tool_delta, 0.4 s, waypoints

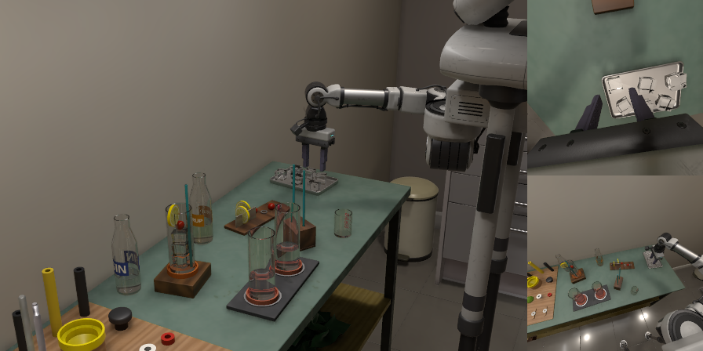R 148 760 1891, -1 100 -1, -83 0 56, 48. Base. Camera 1701, 0 39 92, 100 1 0

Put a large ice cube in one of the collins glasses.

R499499560500500502500 B500500500
